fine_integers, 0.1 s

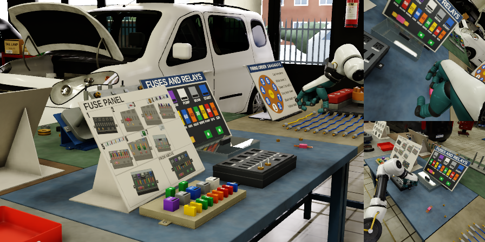R 443 -473 163, 1 -2 -100, 77 -64 2, 25, tips 16 18 108, 17 73 107, 6 44 74, -10 40 66, -21 39 60. Base. Camera 904 1206 457, -1 -98 -19, -100 1 1
44256,-47281,16279,28230,13206,-1,2544,1583,1778,10840,1659,7266,10724,598,4377,7435,-999,4000,6644,-2101,3872,5977,0,0,0

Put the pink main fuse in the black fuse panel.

43987,-49247,15318,29062,10763,-116,1876,1583,2078,10640,1659,7066,10724,598,4277,7435,-999,4000,6544,-2101,3972,5977,-1,0,-2
